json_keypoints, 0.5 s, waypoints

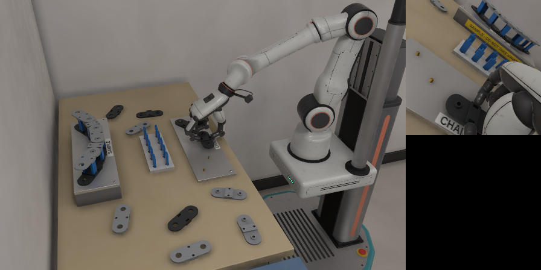R 483 -36 17, 2 0 -100, 100 3 2, 22, tips 24 37 154, 24 98 156, 9 64 89, -14 61 79, -31 60 72. Base. Camera 809 1116 828, -22 -81 -55, -96 27 0
{"arm": {"points": [480.4, -36.4, 137.0, 462.0, -36.5, 16.6, 504.1, -35.3, 17.5], "thumb": [24.0, 37.3, 154.4], "index": [23.7, 97.7, 156.1], "middle": [8.8, 63.8, 89.4], "ring": [-14.3, 60.8, 79.1], "little": [-31.4, 59.6, 71.8]}, "base": [0.0, 0.0, 0.000]}

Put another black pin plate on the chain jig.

{"arm": {"points": [480.7, -35.9, 127.1, 463.7, -36.1, 6.7, 503.2, -35.0, 7.6], "thumb": [23.9, 37.7, 154.3], "index": [23.7, 97.1, 155.9], "middle": [8.8, 63.9, 89.4], "ring": [-14.5, 61.2, 78.6], "little": [-30.5, 58.9, 72.8]}}
